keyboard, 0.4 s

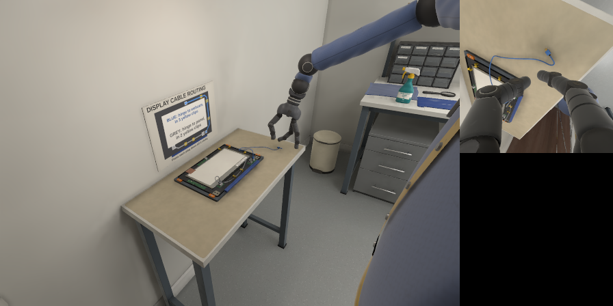R 211 565 1041, -34 93 -12, 91 30 -29, 53, tips 0 -22 176, 15 10 179, -15 97 175. Base. Camera 1468, -3 52 85, 100 5 0

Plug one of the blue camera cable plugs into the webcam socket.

> d14 f9 w9 i12 q9 x1
